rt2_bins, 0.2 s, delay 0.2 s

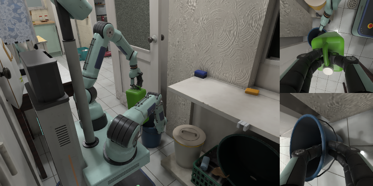R 667 238 261, 37 54 -75, -9 -79 -61, 7, tips 0 -14 176, 15 14 178, -15 16 178. L 535 348 687, 12 -1 -99, -97 -23 -12, 0, tips 0 9 175, 15 -4 177, -15 -7 178. Camera -247 -807 1354, 51 73 -46, 81 -59 -4

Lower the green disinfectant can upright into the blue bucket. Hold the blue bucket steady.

0 128 128 128 128 128 128 255 128 133 127 128 129 127 128 124 127 163 135 124 128 126 123 255 128 128 128 128 128 128 128 128 128
